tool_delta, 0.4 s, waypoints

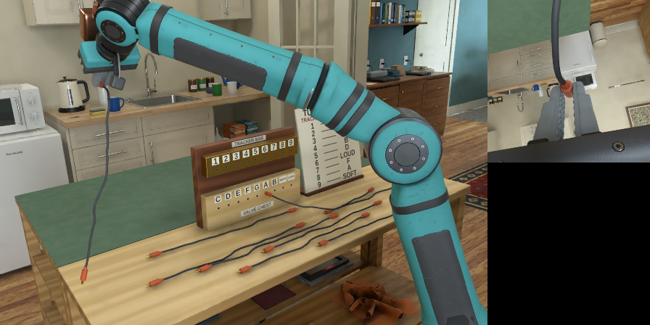R -325 96 963, -49 56 66, -80 0 -60, 11. Base. Camera 568, -1 30 95, 100 4 0

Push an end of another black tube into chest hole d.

R621393534501507501489 B500500500
